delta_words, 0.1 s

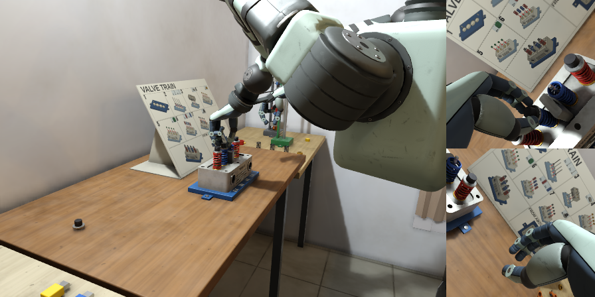R 159 194 1017, 0 100 0, -95 0 32, 15, tips 12 26 105, 20 53 105, 6 53 105, -9 34 55. L 7 223 840, 0 100 0, 86 0 -51, 13, tips 13 -26 104, 20 -51 106, 5 -51 105, -8 -34 55. Base. Camera 350, 1 27 96, 100 -3 0

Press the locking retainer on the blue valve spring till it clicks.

R right 0 tipaway 0 open 1t500500500i500500500m500500500r500500500 L right 0 close 4t500497499i499503499m500502499r500500499 B500500500
